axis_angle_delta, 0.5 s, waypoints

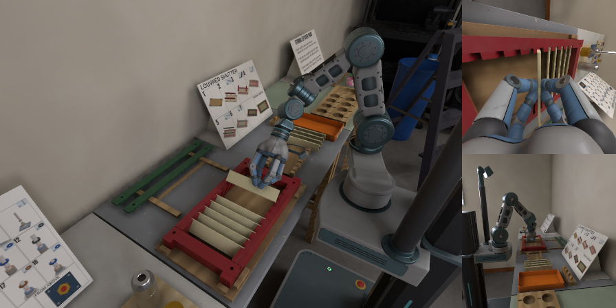R 361 159 92, 1 69 -72, 72 49 49, 7, tips 0 -13 156, 13 0 157, 0 13 156, -13 0 157. Base. Camera 84 774 696, 43 -68 -59, -84 -54 1

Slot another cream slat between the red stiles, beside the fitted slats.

position: 0.0 1.8 -1.2; rotation: 0.99 -0.11 -0.05 1.1; gripper: 0.0; thumb: 0.0 2.1 -1.4; index: -3.5 0.0 -2.7; middle: 0.0 -3.3 -2.5; ring: 3.4 0.0 -2.5
base: 0.0 0.0 0.0
